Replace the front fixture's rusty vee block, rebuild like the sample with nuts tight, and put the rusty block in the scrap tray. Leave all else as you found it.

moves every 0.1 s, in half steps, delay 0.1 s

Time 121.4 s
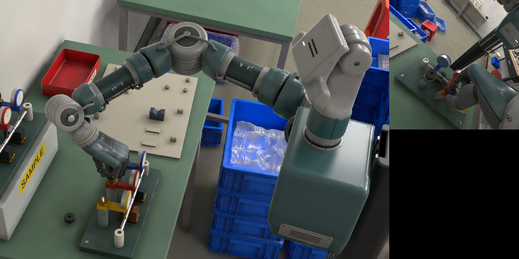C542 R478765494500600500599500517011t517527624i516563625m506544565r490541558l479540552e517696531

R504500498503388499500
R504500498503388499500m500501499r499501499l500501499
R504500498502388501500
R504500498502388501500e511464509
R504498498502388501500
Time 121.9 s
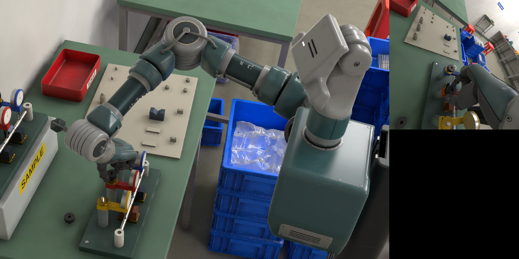C542 R478765494500600500536500593011t517528624i516564625m506544563r490542556l478542551e517688529

R504498498500388500500t496512497i501489497m500501500r500501500
R504500498500388500500
R504500498502388501500e541464551
R504498498500388500500
R504498498500388500500
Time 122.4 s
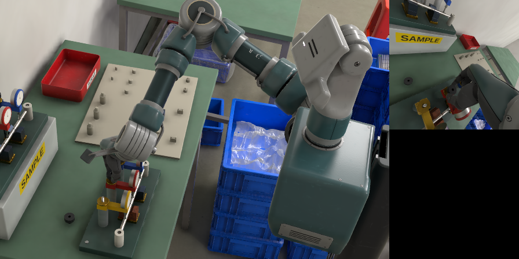C542 R477765494501600501439500579011t516529624i515565625m506545563r490543556l478542551e526679540

R504498498499388502500
R504500498499388502500e573494573
R504500498500390500500
R504500498500394500500
R504496498497428501500
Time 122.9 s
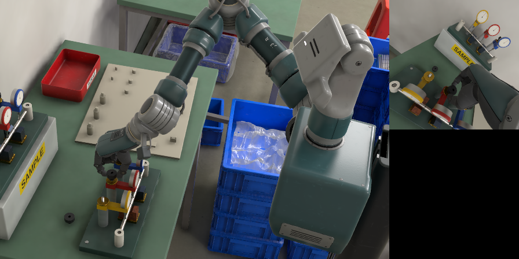C542 R477765494501600502401501490011t514529624i515565625m506545563r490543556l478542551e544677557

R504490498497470501500
R502482497e514500511
R504476498e514506511
R504482498t502510497i502487496
hold
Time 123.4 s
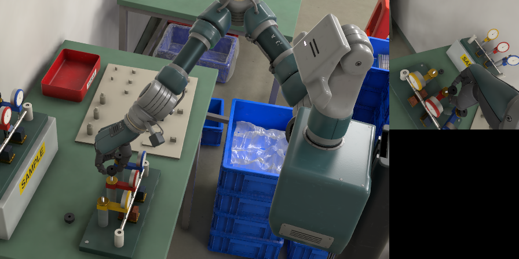C542 R478761495501600501403501477011t513529624i515565625m506545563r490543556l478542551e548677559

hold
hold
R484500500499520502500
R466500505499542502500
R452506506500564500500
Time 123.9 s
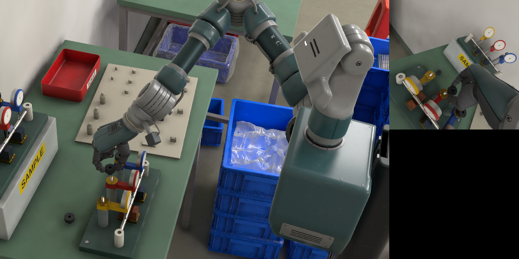C542 R474761495500600500400500492011t513528624i515564625m506545563r490543556l478542551e544678557

R445512506502578501500e432510447
R446522507502586501500e426514436
R454528507502590501500e427524432
R462538505500590500500e431534430
R470544503499590502500
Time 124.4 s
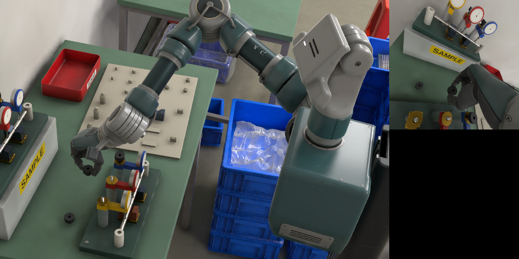C542 R460768497500600500424500565011t514528624i515564625m506545563r490543556l478542551e526683541

R477554503502590501500
R485560502502588501500t503511497i502488497e450584437
R491566499500588500500e462594444
R497568501500584500500
R501556498501566503500
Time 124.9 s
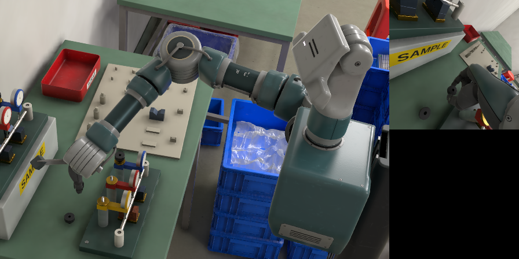C542 R456784498500600500497500600011t515528624i515564625m506545563r490543556l478542551e513703524

R503542499501546503500
R503520499502524501500
R501506498500508500500
hold
hold
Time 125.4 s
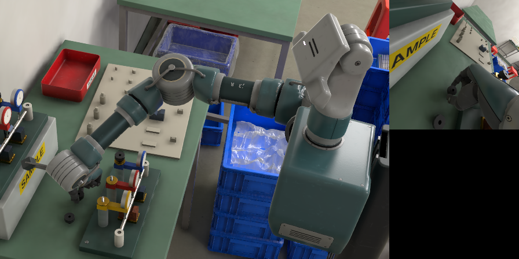C542 R456790498499600500520500598011t515528624i515564625m506545563r490543556l478542551e512709519

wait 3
R501496498
hold
R501498498
hold
hold
R503508499
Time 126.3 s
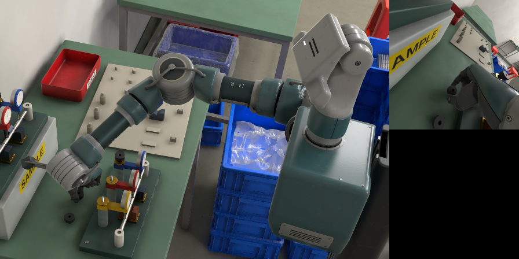C542 R456790498499600500519500598011t515528624i515564625m506545563r490543556l478542551e512709519

R504516498
R504514498
hold
hold
hold
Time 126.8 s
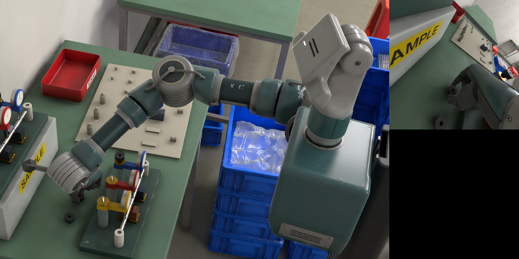C542 R456792498499600500519500598011t515528624i515564625m506545563r490543556l478542551e512711519

hold
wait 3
Rt501506499i501494499
Rt500501500i500499500
Rt500499500i500501500
Rt500498500i500501500
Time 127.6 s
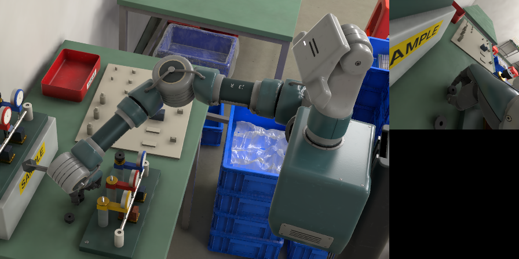C542 R456792498499600500519500598013t515527624i515565626m506545563r490543556l478542551e512711519

R501498498t500498500i500502500
R501494498t500498500i500503500
R502480497t500494500i500508500m500499504r500499502l500499503
R502468497m500498507r500498506
R501460498m500498507r500499505l501498506
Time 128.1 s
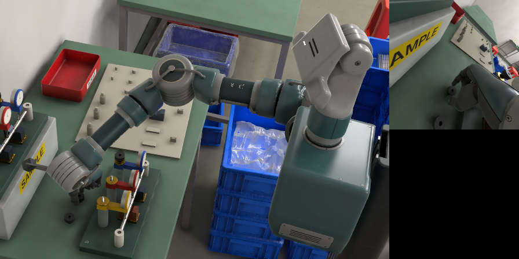C542 R456790498499600500519500598021t515522624i515571626m506544565r490542558l478541552e512708520

R503462499m500500506l500499503
R504478498m500500504r500500502l500500503
R502492497m500500503r500500502l500500502
Rm500500502r500500502
Rr500500502l501500501
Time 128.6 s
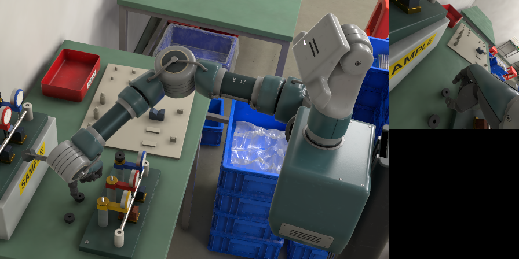C542 R456784498499600500519500598024t515520624i515574626m506543574r490541564l478540558e512705521

Rl501500501
Rt500496501i500505501m500500504
Rt500487502i502515502m499504522r500499501
Rt500477501i505525500m498525542
Rt500475498i506523498m499549542
Rt500482497i506515497m501549526l500499501
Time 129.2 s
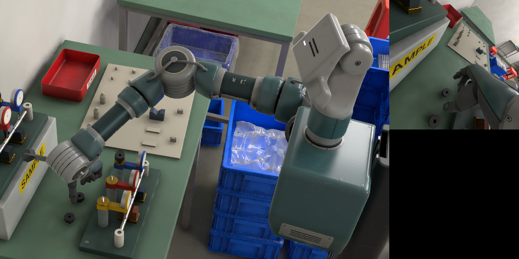C542 R456784498499600500519500598071t515497625i520599626m504568618r490540566l479540559e512705521

Rm502535507
Rm501519501
hold
R501494498500504500500t500502501i500497501m500495500
R501472498500518500500t500508501i500492501m500489500
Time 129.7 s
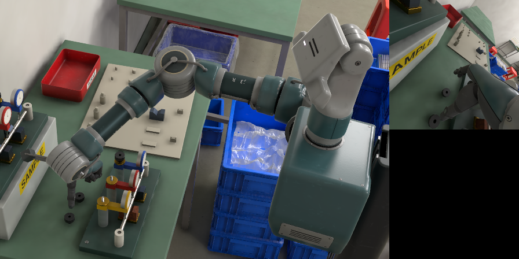C542 R456784499499600500520500598096t515488623i523605625m506603626r490540566l478539560e512705521

R502444497500534500500t500511501i500489501m500489500
R507414493500556500500t500513501i500489500m500489500
R517396487500574500500i500490500m500488500
R533398473498584499500i500490500m500488500e495428469
R551414459498590499500t500503499i500490500m500488500e500422477
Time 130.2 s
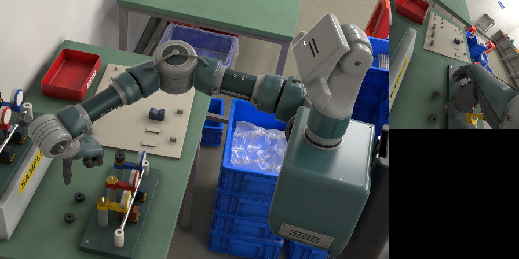C542 R460762496499600500569500573066t515504625i523587626m506583626r490540566l478539560e511695517

R570440442500590500500t500508500i500490500m500488500e510438499
R587470434498586499500t500509500i500489500m500494500e516466528
R592490430498582499500t500508500i500495500m500495500e519480542
R589504430498576496500t500508499i500494499e521498550
R572514443498562496500t500510500e515514544
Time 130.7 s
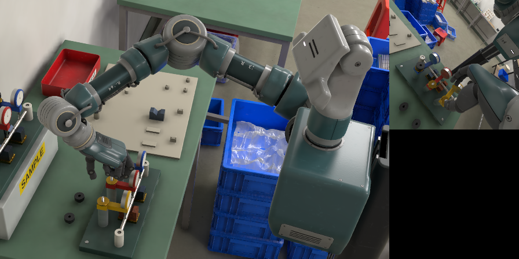C542 R481754479499600501600501503042t515515625i523574626m506571626r490540566l478539560e516685524

R550520460498548499500t500502499i500496499m500498499e512520538
R527514479498528499500t501505499i500495500m500496499r500500498l500501498e508510521
Rt500503500i500500501m500501500r500500501l501500500e501504505
Rt500505500i500501500m500499500r500500501l501500500
Rt500501500i500502500m500502500
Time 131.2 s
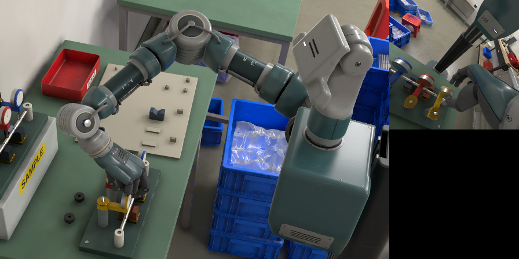C542 R488756474500600500598500481032t515523624i523570625m506570625r490540566l479539559e518686529

R501504498t500502500i500497500m500498500
R501516498502498501500t500504500m500496500
R500528500i500496500
R500534500501498503500t500504500i500495500m500495500
R501532498t500504500i500495500m500496500
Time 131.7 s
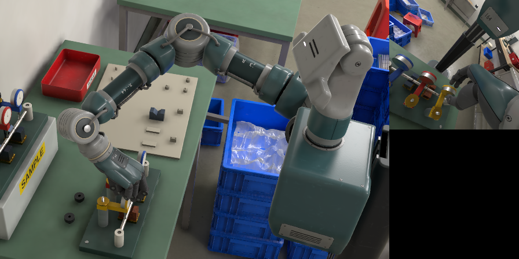C542 R487761475499600501598501482023t515527624i523565625m506565625r490540566l479539559e517689529

R502518497t500504500i500495500m500496500
R502506497t500504500i500495500m500495500
R501500498500500500500t500504500i500495500
Rt500504500i501500500m501500500
Rt500501500i500498500m500499500
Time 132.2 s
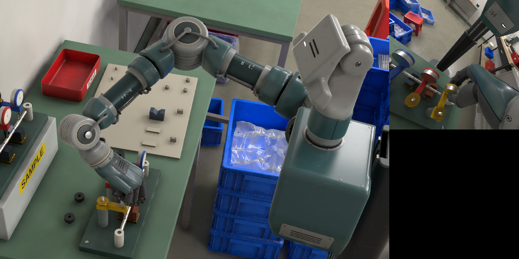C542 R488764474499600500598501482013t515532624i524560626m506560626r490540566l479539559e517690529

Rt500505498i499496498m500496498r500500499
Rt501509497i499492497m500493497r500500497l500500498
Rt501511496i499492497m500493497
Rr500500497l501500497
R501498498r500500497
R502492497501502503500r500500497l501501498
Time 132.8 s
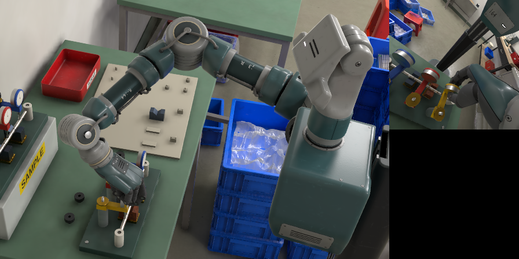C542 R487764475499600500598501482010t515534624i524559625m507559625r490540562l479539556e517690529

R502484497502502508500r500500497l500500498
R502478497
R502478497t501512497i499494498r500501497l500500498
R502486497
R501494498
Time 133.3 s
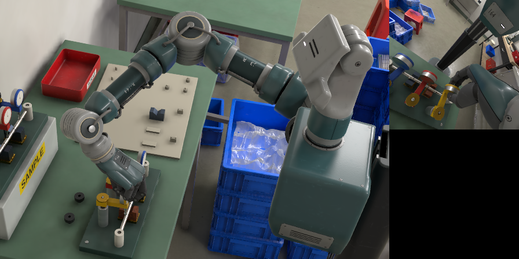C542 R487760474496600501598504481011t515533624i524558625m507559625r490541558l479540553e518687530

Rt502512496m499495498r500501498l500501498
hold
hold
Rr499502499l500501499
R502498497500502500500
R504498493500508504500
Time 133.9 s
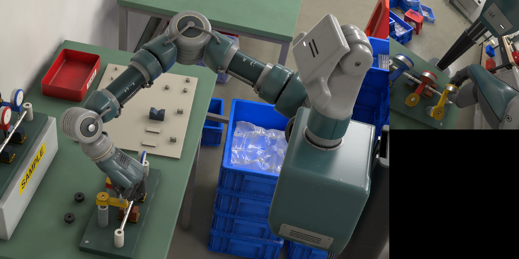C542 R487760474496600501598504481011t516533624i524558625m506559625r490542556l478541551e518687530

R505498489500516507500
R500498484500530504500
R494500475499546502500
R485500470500562500500
R482498468500572500500
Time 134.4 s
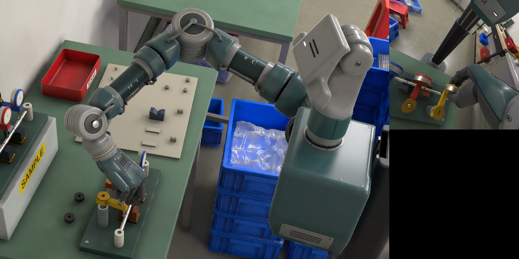C542 R486760471493600503589507454011t516533624i524558625m506559625r490543556l478541551e520687533

R478498470499574502500
R474498473499574502500
R470498477499576502500e511478509
R467496482499576502500e512472507
R466496486499576502500
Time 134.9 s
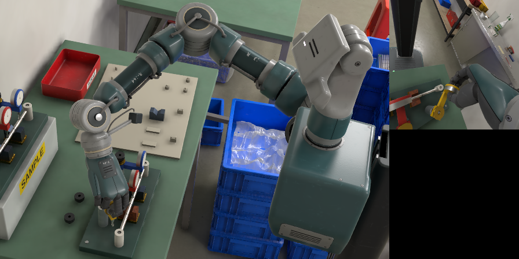C542 R479760464497600507538508408011t516533624i524558625m506559625r490543556l478541551e523682536

R466498491499574502500
R470498496499562502500
R476496497500548500500
R488498497502528501500
R497498498
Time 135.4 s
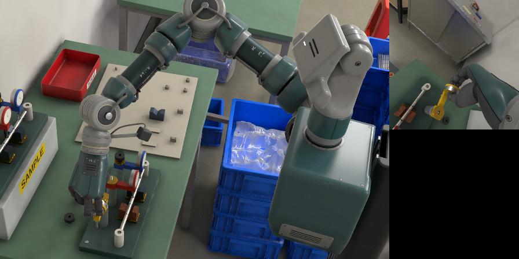C542 R471760463501600507482507402011t516533624i524558625m506559625r490543556l478541551e525674535

hold
R503498499500500500500
hold
R505498496
R504498493502498501500
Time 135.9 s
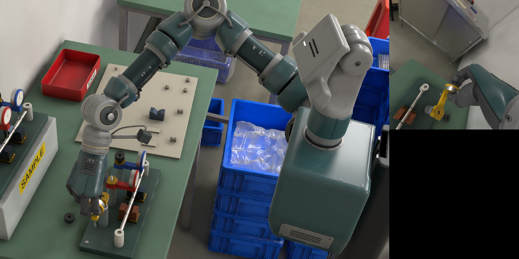C542 R471760463501600507480507402011t516533624i524558625m506559625r490543556l478541551e525674535

R503500495
R502502497
R504504498
R502504497
R501504498
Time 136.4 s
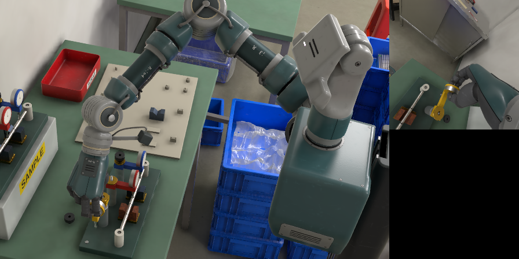C542 R472761463500600508481508402011t516533624i524558625m506559625r490543556l478541551e525674535

R501506498
R503508499
R501508498
R501508498
R502510497
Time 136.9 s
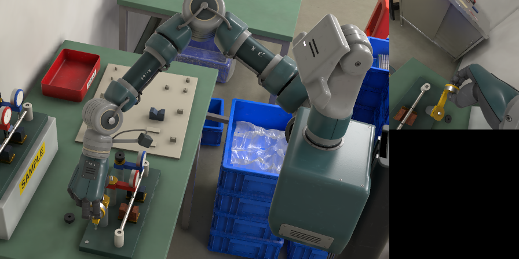C542 R471763463500600508481508402011t516533624i524558625m506559625r490543556l478541551e524675535

Rt501513496m500496499
R502502497
hold
hold
R501498498501500498500t501511497i498495499
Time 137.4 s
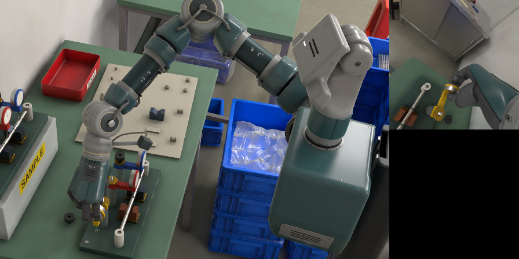C542 R471764463500600508481508402011t515533624i524558625m506559625r490543556l478541551e524676534

R501500498t501505499i499498500m500498500
Rt500499500i501500500m500501500
Ri501501500
R503496499t500498499i500501499m500502499
R503490499t500498500i500502500m500502500
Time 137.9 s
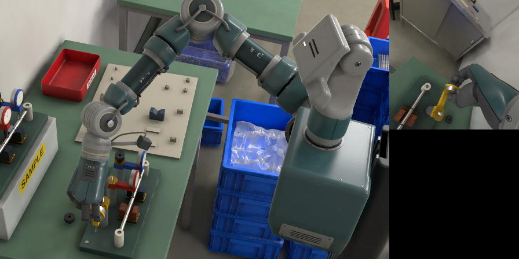C542 R471764463501600508481508402014t515531624i525560626m506561626r490543556l478541551e524676534

R503472499500498500500t500495500i500505499m500505500
R505456503500490500500t500492501i500511500m500509500r500499502l500499501
R519460523498460499500i499511500r500498506l501498505
R533476546496428495500i499507500r500499504l501499504
R539492559495412492500i499500500r501497504l501499506
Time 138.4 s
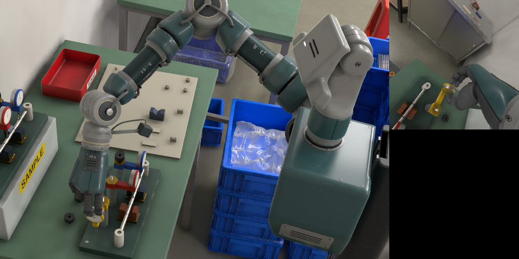C542 R474756467500600507501507400033t515524625i524572625m506570625r490541560l478540554e527679540

R541498560497406493500i500498500r500499505
R541500556497406493500l500500504
R542500554496406495500r500501503l500500502
R543500557498408496500
R539500554498412496500r500500501
